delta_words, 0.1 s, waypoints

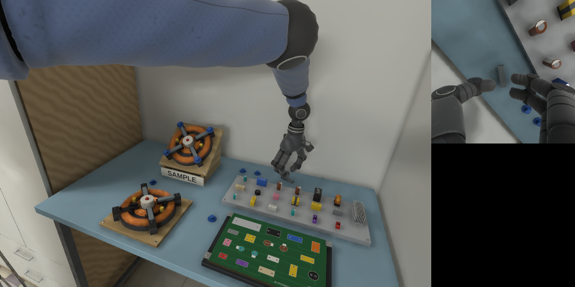R 307 541 859, -1 100 0, -86 -1 -51, 25, tips 0 -25 159, 15 23 160, -15 23 160. Base. Camera 583, 1 44 90, 100 -1 0

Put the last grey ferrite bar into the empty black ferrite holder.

R down 3 away 1 ccw 8 tipright 1 open 1t500500500i500500499m500501500 B500500500
